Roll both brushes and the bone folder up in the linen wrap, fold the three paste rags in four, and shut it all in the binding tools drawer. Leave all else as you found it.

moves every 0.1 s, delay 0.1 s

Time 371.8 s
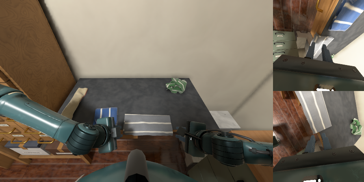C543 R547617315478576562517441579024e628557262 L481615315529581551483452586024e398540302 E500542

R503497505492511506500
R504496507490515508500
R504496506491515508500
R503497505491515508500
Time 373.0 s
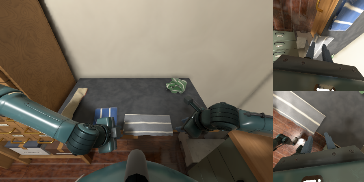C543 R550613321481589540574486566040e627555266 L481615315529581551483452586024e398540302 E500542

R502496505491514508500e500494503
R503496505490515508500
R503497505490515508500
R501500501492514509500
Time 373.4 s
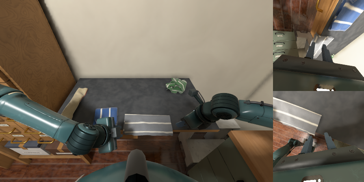C543 R552611324477592532587504549040e627553267 L481615315529581551483452586024e398540302 E500542

R499503498495514510500
R499505496496514511500
R498505497496514512500
R498504497496514512500
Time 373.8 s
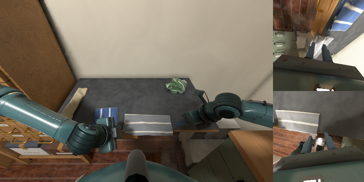C543 R551612323470590530593521530040e628553264 L481615315529581551483452586024e398540302 E500542

R499504497496515511500
R499504497495515511500
R498504497495514512500
R498504497496514512500
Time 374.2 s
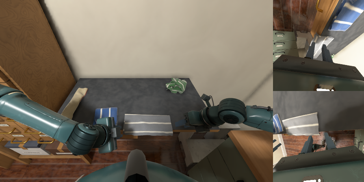C543 R551614322461587531592538508040e630553260 L481615315529581551483452586024e398540302 E500542

R499504497496514511500
R499504497496514511500
R499504497496514511500
R499504497495514511500
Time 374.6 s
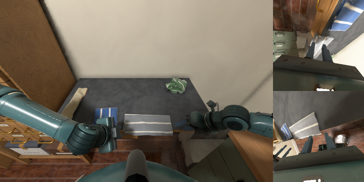C543 R550616321454581535584553487040e631552256 L481615315529581551483452586024e398540302 E500542

R498504497495514512500
R499504498496515512500
R499504498496515511500
R499503498496514511500
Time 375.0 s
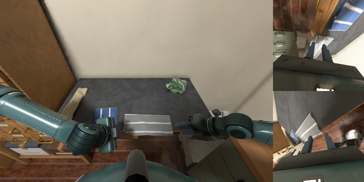C543 R550617320448575541569565467040e632552252 L481615315529581551483452586024e398540302 E500542

R499504498497513512500
R499507497502509513500
R499509496507505513500
R500507497509502510500
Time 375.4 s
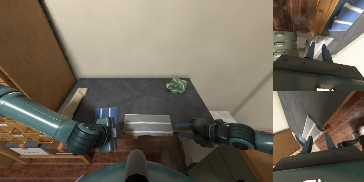C543 R549620319443566549550575458040e632552249 L481615315529581551483452586024e398540302 E500542

R500505497507501507500
R498504498505501506500
R498504498505501506500
R499504498505501506500
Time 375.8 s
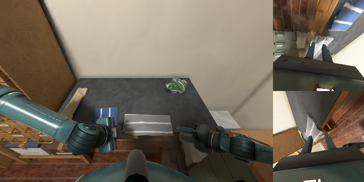C543 R549622318437554555541584465040e632554245 L481615315529581551483452586024e398540302 E500542

R500505496505500507500
R501506497506501507500
R501506497506501506500
R501507496507502507500e489528472
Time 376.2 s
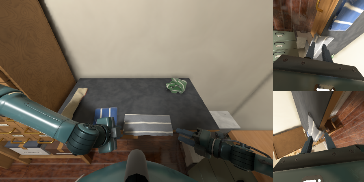C543 R548624317432543560532590472040e631562238 L481615315529581551483452586024e398540302 E500542

R501508496509502511500e483535466
R501511494511502513500
R500510496512503513500
R499510497512503513500
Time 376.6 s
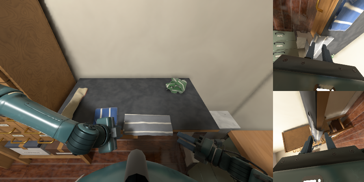C543 R548627315428523566517597484040e624575225 L481615315529581551483452586024e398540302 E500542

R499511497512503513500
R499509497510503510500
R499504499506502505500
hold
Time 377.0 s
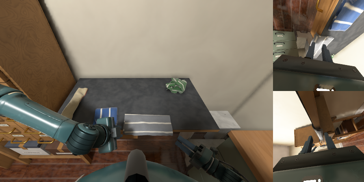C543 R548631314429501571501600499040e613589217 L481615315529581551483452586024e398540302 E500542

hold
hold
R497501503499500500506
R494502507
R493502508
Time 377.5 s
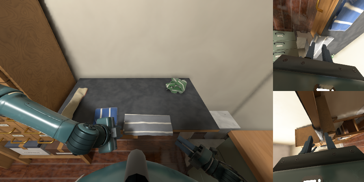C543 R548631314429500571501600500042e612590217 L481615315529581551483452586024e398540302 E500542

R493501508
R492501509
R491500510
R491500510
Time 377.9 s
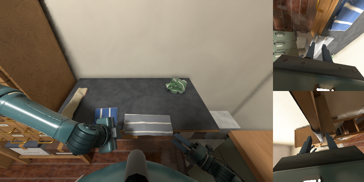C543 R545632318429501571501600500046e610593220 L481615315529581551483452586024e398540302 E500542

R490500509
R490500509
R491500508
R495498505
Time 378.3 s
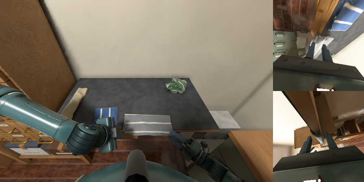C543 R541631322429501571500600500046e608596223 L481615315529581551483452586024e398540302 E500542

R498495501
R500492499
R500492498
R501493497
